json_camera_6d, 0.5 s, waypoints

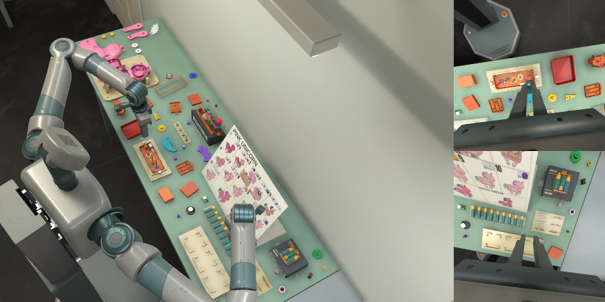R 41 351 1535, -4 58 82, 53 70 -47, 22. L -362 -80 1866, -4 58 82, -48 -73 49, 13. Base. Camera 2421, 4 -58 -81
{"right": {"position": [0.041, 0.351, 1.535], "rotation": [0.845, -0.416, 0.336, 0.534, 0.702, -0.472], "gripper": 0.022}, "left": {"position": [-0.362, -0.080, 1.866], "rotation": [-0.877, 0.373, -0.302, -0.479, -0.728, 0.491], "gripper": 0.013}, "base": [0.000, 0.000, 0.000]}

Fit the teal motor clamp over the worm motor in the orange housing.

{"right": {"position": [0.043, 0.352, 1.536], "rotation": [0.845, -0.414, 0.339, 0.533, 0.703, -0.471], "gripper": 0.022}, "left": {"position": [-0.360, -0.080, 1.866], "rotation": [-0.880, 0.367, -0.301, -0.473, -0.730, 0.493], "gripper": 0.000}, "base": [0.002, -0.001, 0.000]}
